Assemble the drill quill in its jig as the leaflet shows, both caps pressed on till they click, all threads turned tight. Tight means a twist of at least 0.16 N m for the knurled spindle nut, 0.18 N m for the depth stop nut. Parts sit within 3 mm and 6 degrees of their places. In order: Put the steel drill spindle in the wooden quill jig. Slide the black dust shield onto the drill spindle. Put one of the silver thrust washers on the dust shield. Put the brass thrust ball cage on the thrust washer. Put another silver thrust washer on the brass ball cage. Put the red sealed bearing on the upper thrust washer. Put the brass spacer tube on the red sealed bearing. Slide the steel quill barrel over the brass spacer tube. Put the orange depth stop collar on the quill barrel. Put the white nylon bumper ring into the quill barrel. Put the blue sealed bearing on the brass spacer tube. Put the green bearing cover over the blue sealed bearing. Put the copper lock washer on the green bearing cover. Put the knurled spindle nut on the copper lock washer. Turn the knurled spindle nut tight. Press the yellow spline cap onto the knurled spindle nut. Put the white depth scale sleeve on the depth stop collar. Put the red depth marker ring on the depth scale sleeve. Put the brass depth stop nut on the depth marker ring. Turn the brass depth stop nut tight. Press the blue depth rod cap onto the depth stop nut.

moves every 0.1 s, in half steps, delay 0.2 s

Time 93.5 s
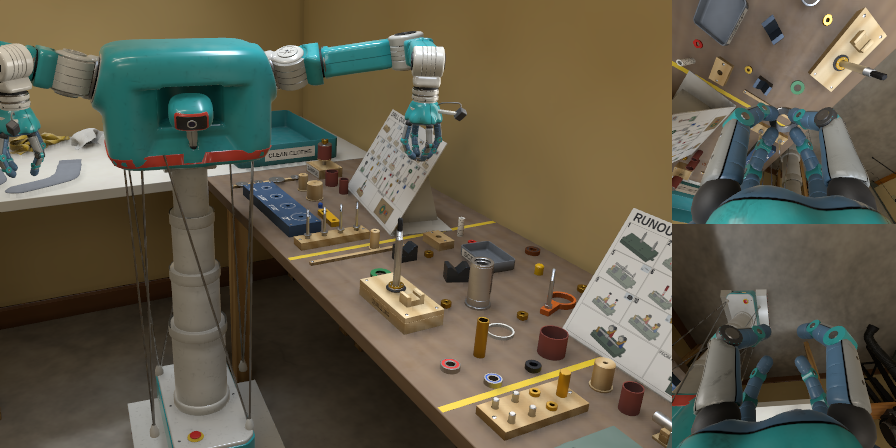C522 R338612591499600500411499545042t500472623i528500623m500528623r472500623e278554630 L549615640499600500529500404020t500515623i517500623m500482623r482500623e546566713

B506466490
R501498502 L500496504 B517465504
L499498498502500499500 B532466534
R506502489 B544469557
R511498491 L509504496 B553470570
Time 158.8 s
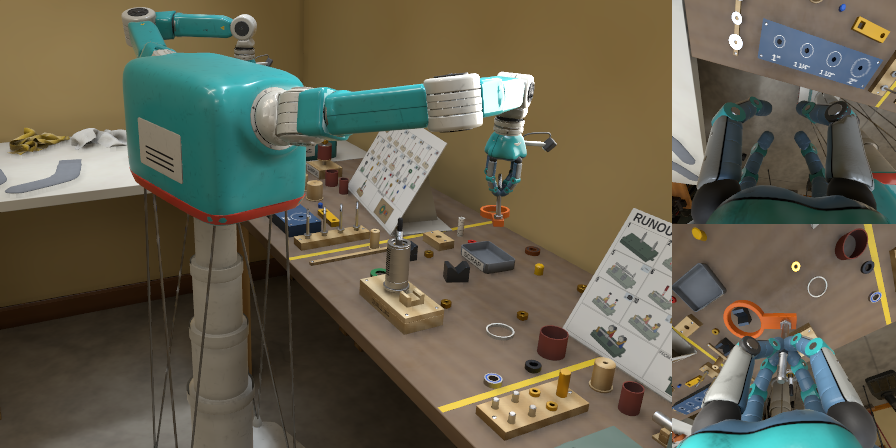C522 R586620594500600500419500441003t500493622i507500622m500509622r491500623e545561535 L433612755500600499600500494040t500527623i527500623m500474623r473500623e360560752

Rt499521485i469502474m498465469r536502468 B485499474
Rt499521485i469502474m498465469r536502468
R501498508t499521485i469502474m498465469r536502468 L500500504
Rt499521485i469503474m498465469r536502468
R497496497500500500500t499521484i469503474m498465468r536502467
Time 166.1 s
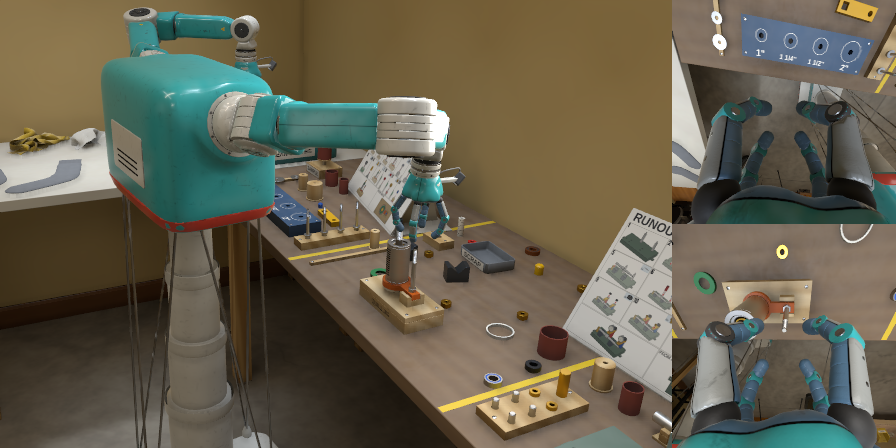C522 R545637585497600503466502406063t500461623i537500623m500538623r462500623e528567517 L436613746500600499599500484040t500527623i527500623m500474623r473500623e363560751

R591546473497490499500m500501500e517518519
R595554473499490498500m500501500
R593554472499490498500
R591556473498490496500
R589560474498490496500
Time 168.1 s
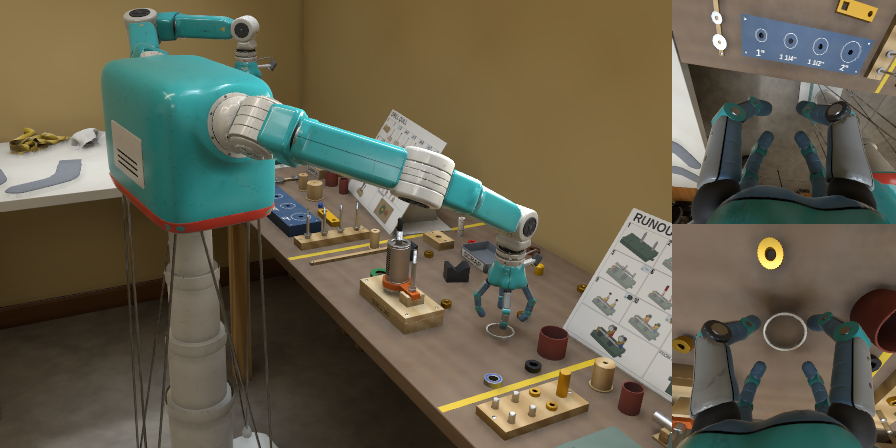C522 R592681572500600500484501401069t500459623i541500623m500541623r459500623e538594536 L436613746500600499599500484040t500527623i526500623m500474623r473500623e363560751

R496538495
R497534499
R500524500
R500514500
R497508499
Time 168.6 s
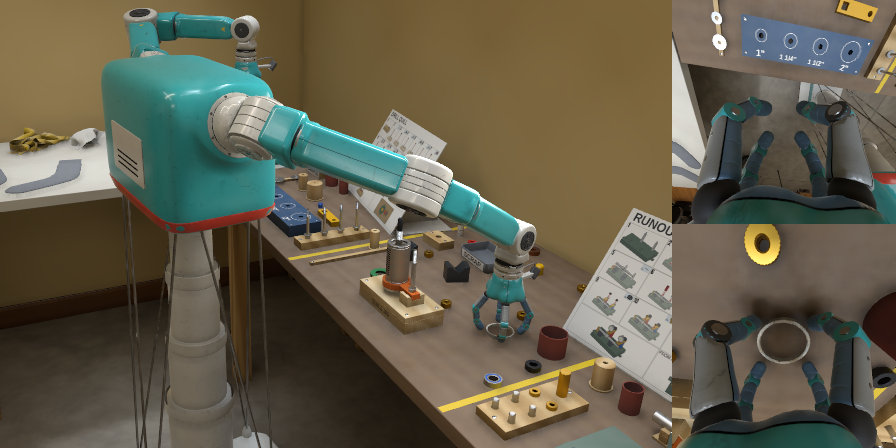C522 R592689571500600500484500401069t500459623i541500623m500541623r459500623e538599539 L436613746500600499599500484040t500527623i527500623m500474623r473500623e363560751

hold
hold
R497506499t500505500i495500500m500495500r505500500
R497506499498500501500
Rt500505500
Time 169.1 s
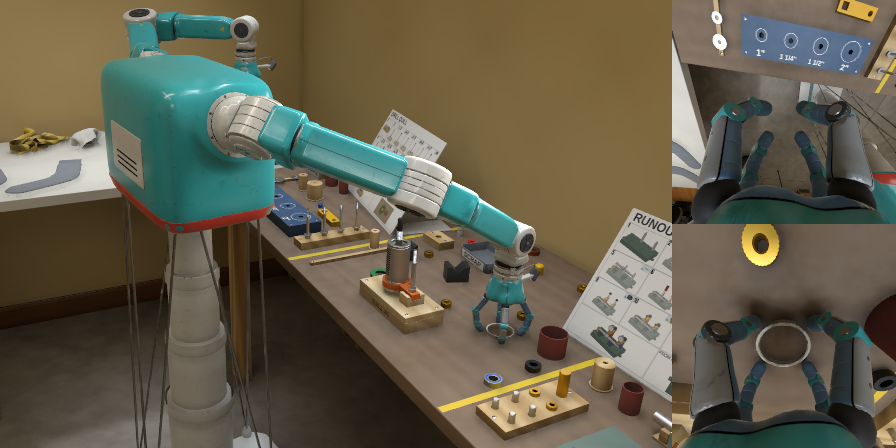C522 R592689571501600499483499401069t500459623i540500623m500541623r459500623e538600540 L436613746500600499599500484040t500527623i527500623m500474623r473500623e363560751

Rt500505500i495500500m500495500r505500500
Rt500505500i495500500m500496500
Rt500505500m500496500r505500500
Rt500499500i495500500m500501500
Rt500499500i495500500r505500500
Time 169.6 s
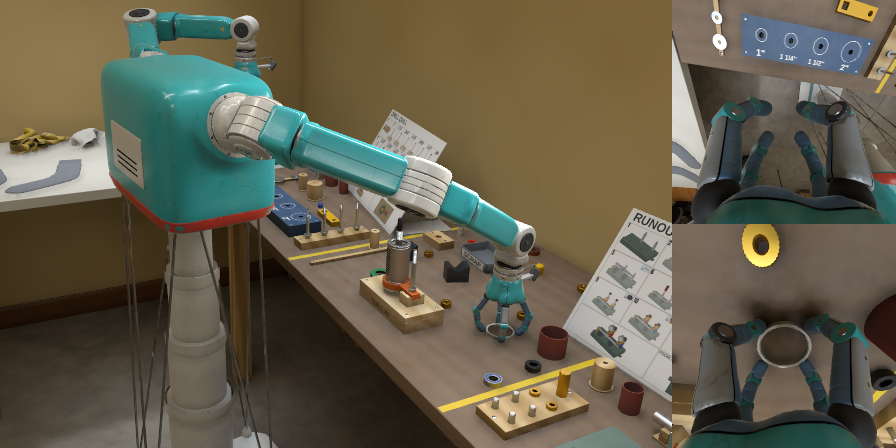C522 R592689571501600499483499401057t500465623i537500623m500536623r463500623e538600540 L436613746500600499599500484040t500527623i527500623m500474623r473500623e363560751

Ri495500500
Rt500504499i496500499m500496499
Rt500508498i491500498m500490498r509500498
Rt500511498i486500497m500486497r513500497
Rt500509498i487500497r513500497
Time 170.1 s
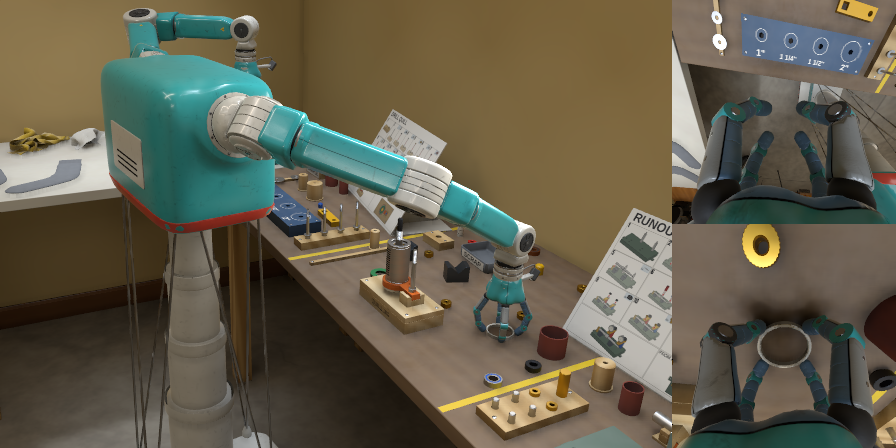C522 R592689571501600499483499401057t500466623i535500623m500536623r464500623e538600540 L436613746500600499599500484040t500527623i527500623m500474623r473500623e363560751

hold
hold
hold
R497504497
hold
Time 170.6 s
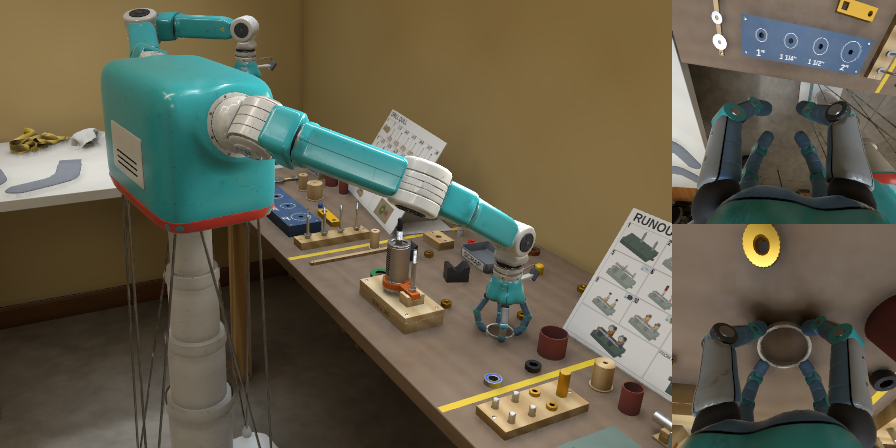C522 R592689571501600499483499401055t500467623i534500623m500535623r465500622e538600540 L436613746500600499599500484040t500527623i527500623m500474623r473500623e363560751

hold
R497500497
R497496497
R499490498
R499482498
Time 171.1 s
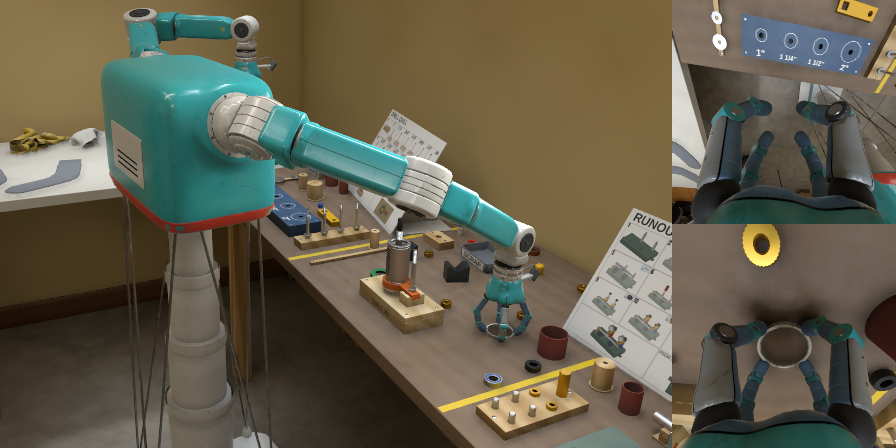C522 R592689571500600499483499401055t500467623i534500623m500535623r466500623e538600540 L436613746500600499599500484040t500527623i527500623m500474623r473500623e363560751

R498468501
R500454500
R500432500
R499410498
R494398501500498500500
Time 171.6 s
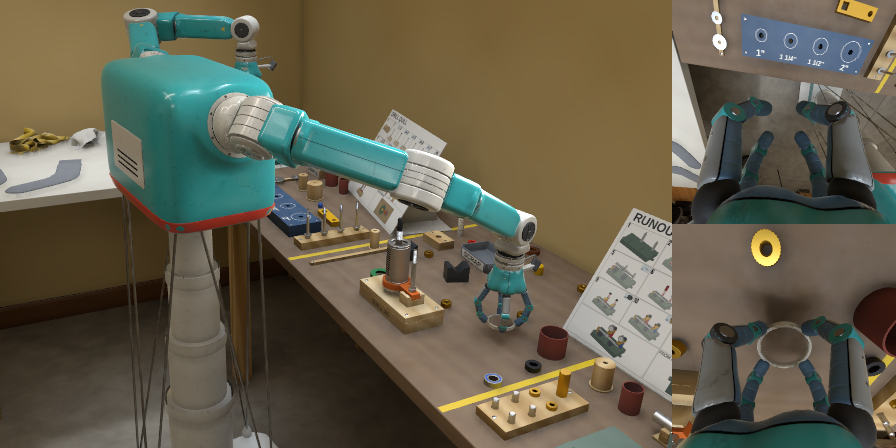C522 R592682571500600498483498401055t500467623i534500623m500535623r466500623e538596538 L436613746500600499599500484040t500527623i527500623m500474623r473500623e363560751

R485394506e495436474
R466400517501502502500
R449410527501506502500
R432424534500508500500
R423434538500508500500
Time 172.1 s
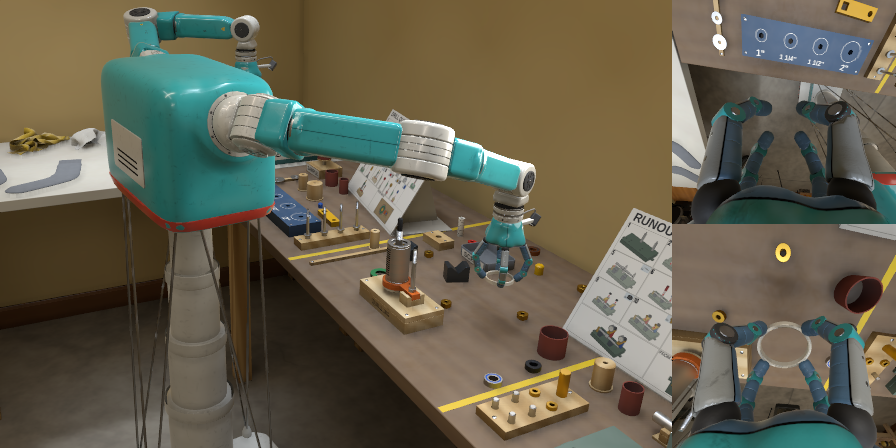C522 R587656574500600499482499402055t500467623i534500623m500535623r466500623e537580530 L436613746500600499599500484040t500527623i527500623m500474623r473500623e363560751

R417440541499508503500
R417440541499508503500
R420440542500508500500
R416442542500506500500
R412452543501508502500
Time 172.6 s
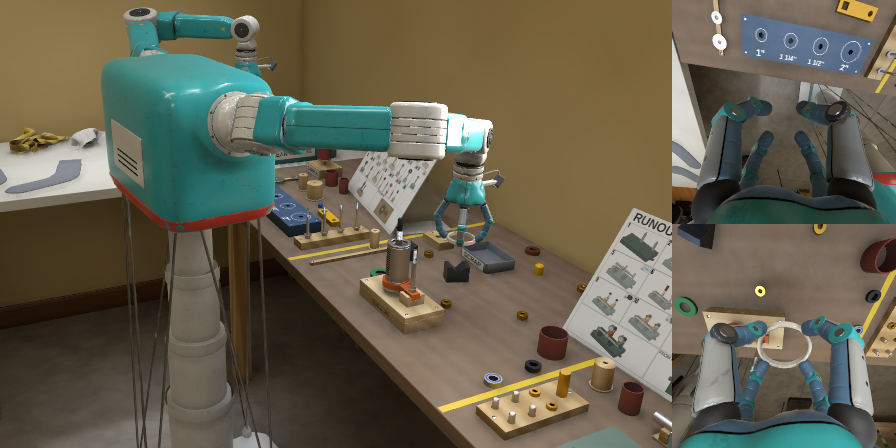C522 R566639585500600498475498403055t500467623i534500623m500535623r466500623e533570524 L436613746500600499599500484040t500527623i527500623m500474623r473500623e363560751

R411464546501508502500
R411488546501508502500e512494527
R416514542498506501500
R444544527
R475564513501502502500
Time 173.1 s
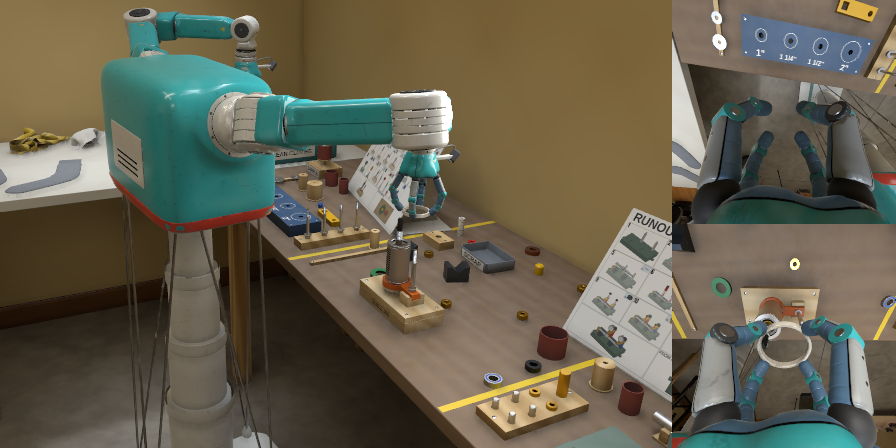C522 R543632597500600499468499405055t500467623i534500623m500535623r466500623e534566526 L436613746500600499599500484040t500527623i527500623m500474623r473500623e363560751

R493562503
R497544499
R499526498
R499512498
R500504500
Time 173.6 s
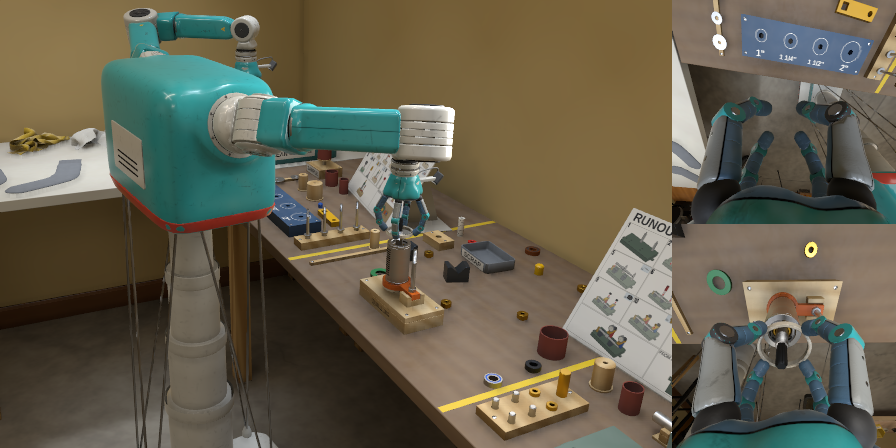C522 R538646599499600498467498405055t500467623i534500623m500535623r466500623e537573531 L436613746500600499599500484040t500527623i527500623m500474623r473500623e363560751

hold
hold
hold
hold
R501508502
R500520504
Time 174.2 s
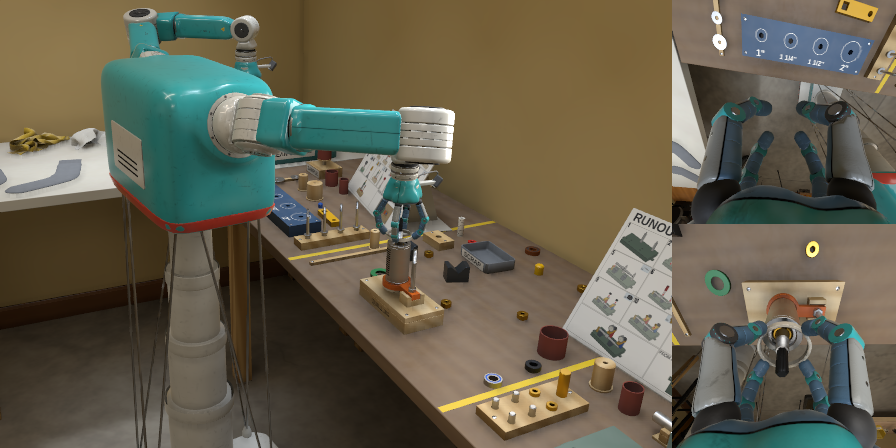C522 R538647600500600499467498405055t500467623i534500623m500535623r466500623e537574531 L436613746500600499599500484040t500527623i526500623m500474623r473500623e363560751

R500528504
R500528500
R497528499
R497524499
R499514498
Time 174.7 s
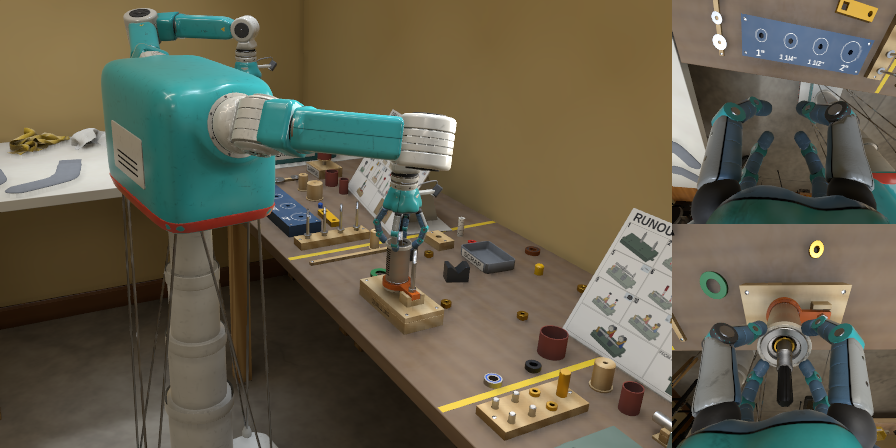C522 R538653600499600498468498405055t500467623i534500623m500535623r466500623e538577533 L436613746500600499599500484040t500527623i526500623m500474623r473500623e363560751

hold
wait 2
R498498501t500505499i494500499m500494499r506500499
R498500501t500501500i499500500m500500501r501500500
Rt500498500i501500500m500501500r499500500
Rt500497500i503500500m500502500r497500500
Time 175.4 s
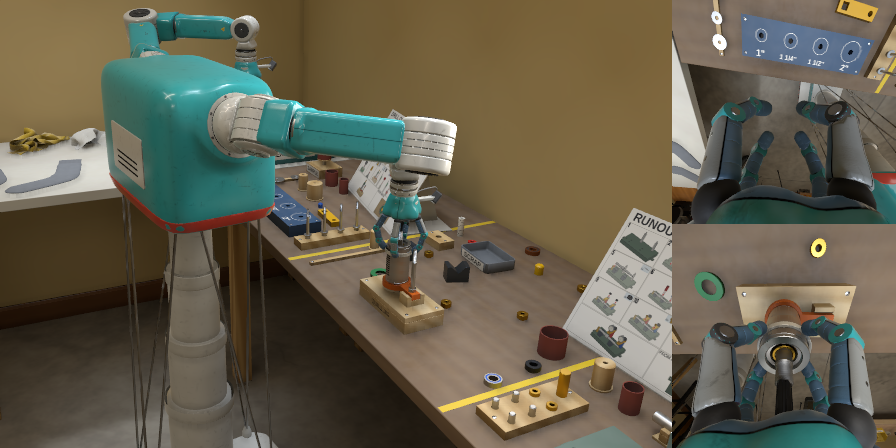C522 R538656600500600498468498405055t500467623i534500623m500535623r465500623e538579533 L436613746500600499599500484040t500527623i527500623m500474623r473500623e363560751

R499480498t500496500i504500500m500503500r496500500
R499458498t500495500i505500500m500505500r495500500
R500432500m500503500r497500500
R500414496
R505404487e485444480
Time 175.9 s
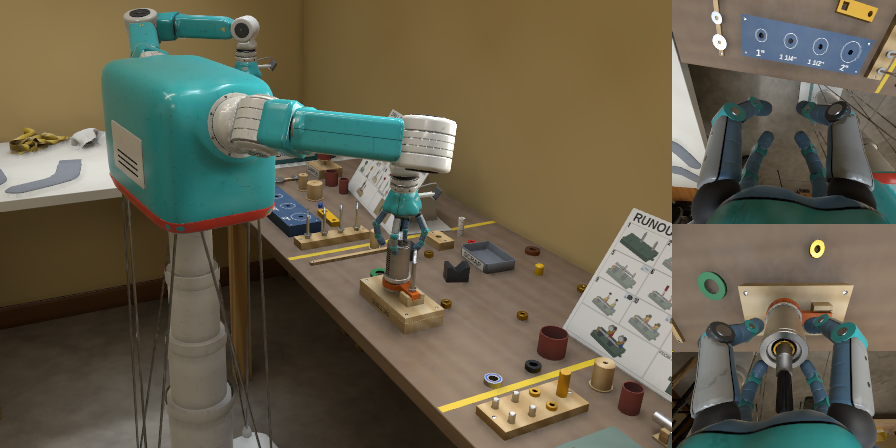C522 R538653600500600499468499405063t500462623i538500623m500539623r461500623e538577533 L436613746500600499599500484040t500527623i527500623m500474623r473500623e363560751

R514408472t500499500
R528438444500498500500
R542474421
R549504408
R549520408502500499500
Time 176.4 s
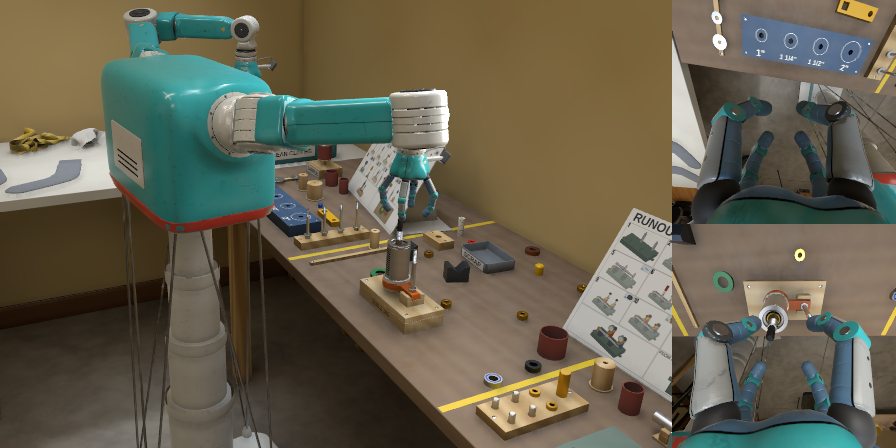C522 R541631594500600499468499405067t500459623i540500623m500540623r460500623e532565524 L436613746500600499599500484040t500527623i527500623m500474623r473500623e363560751

R547530409
R546534412499498498500
R546538412
R546540412
R547538414502500499500
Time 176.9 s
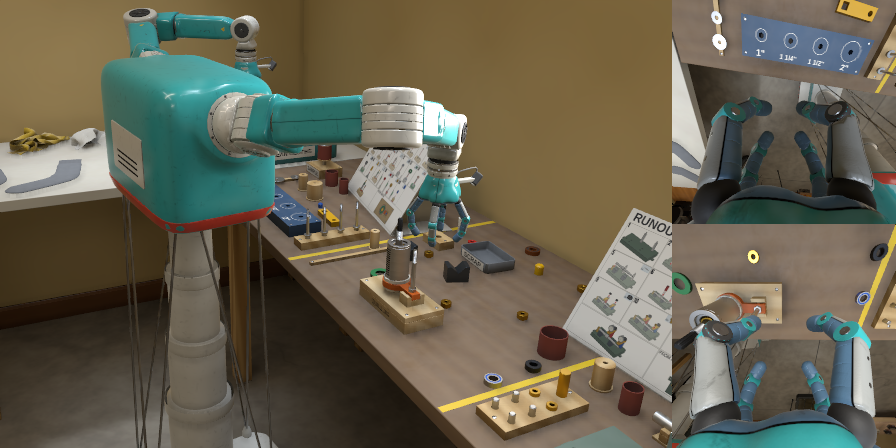C522 R554637570500600499469499405068t500459623i540500623m500540623r460500623e521562510 L436613746500600499599500484040t500527623i527500623m500474623r473500623e363560751

R547538414502498499500
R546538412
R545540413
R544546417
R542554422
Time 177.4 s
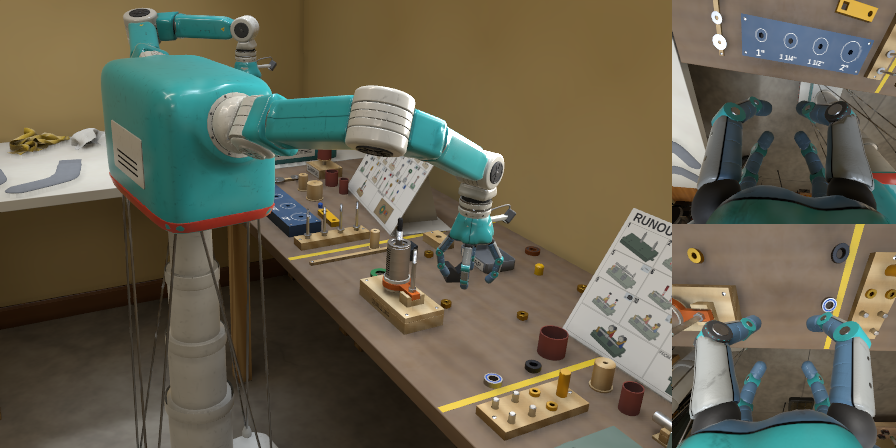C522 R567648547500600500470500405068t500459623i540500623m500540623r460500623e517563506 L436613746500600499599500484040t500527623i527500623m500474623r473500623e363560751

R536568432500498500500e524532514
R527580447e529536520
R519580468e526544519
R508574483
R502558495
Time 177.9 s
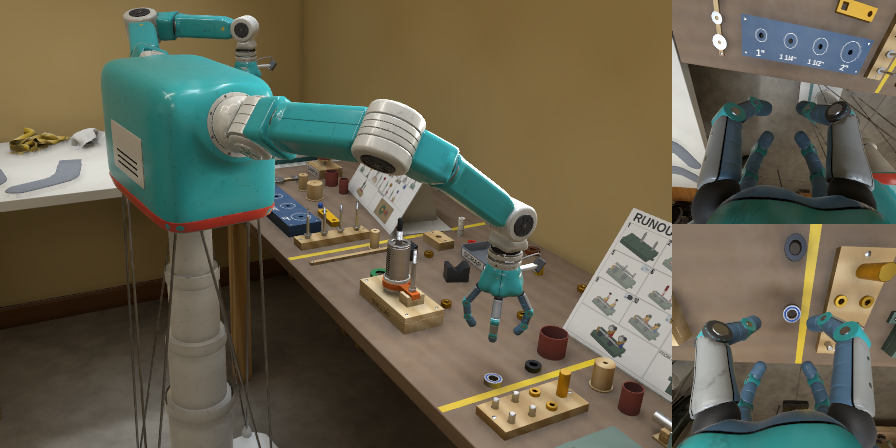C522 R577665527499600500471500404068t500459623i540500623m500540623r460500623e521570508 L436612746500600499599500484040t500527623i527500623m500474623r473500623e363560751

R499542498
R498524501
R498512501
hold
hold
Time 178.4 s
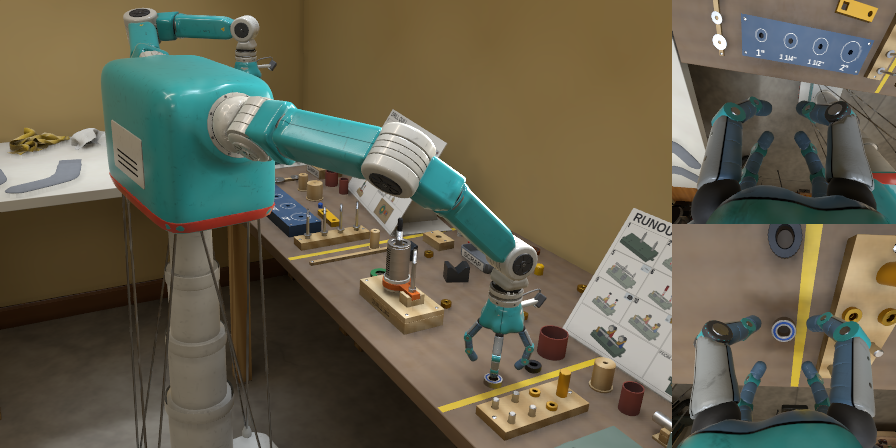C522 R578679525500600500471500404068t500459623i540500623m500540623r460500623e525579512 L436613746500600499599500484040t500527623i527500623m500474623r473500623e363560751

hold
R497514499502500499500t500505500i495500500m500495500r505500500
R497532497
R497540497t500505500i495500500m500495500
R499536498
